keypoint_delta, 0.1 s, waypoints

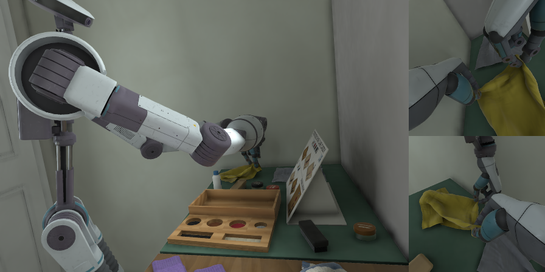R 222 391 1405, -1 100 0, 17 0 99, 0, tips 21 48 152, 25 67 154, 9 56 79. L 217 415 1550, 0 100 0, -100 0 -2, 0, tips 23 -53 151, 24 -74 154, 8 -56 78. Base. Camera 475, -2 15 99, 99 13 0

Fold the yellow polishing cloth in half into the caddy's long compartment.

R525521493499500500502500500t501509497i502491496m500500500 L521511493501500500501500501t500497500i501507498m500500500 B500500500
